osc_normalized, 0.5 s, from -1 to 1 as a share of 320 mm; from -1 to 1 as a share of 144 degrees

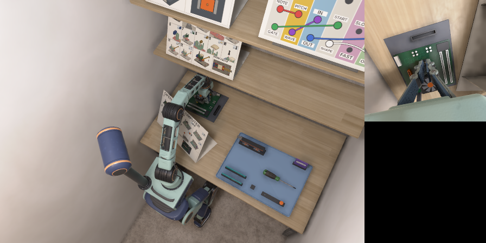R 610 80 68, -6 1 -100, -100 2 6, 8. Base. Camera -117 -563 1800, 26 37 -89, 52 -83 -19

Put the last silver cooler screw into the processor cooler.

[0.003, 0.001, -0.025, 0.000, 0.000, 0.000, 1.00, 0.000, 0.000, 0.000]
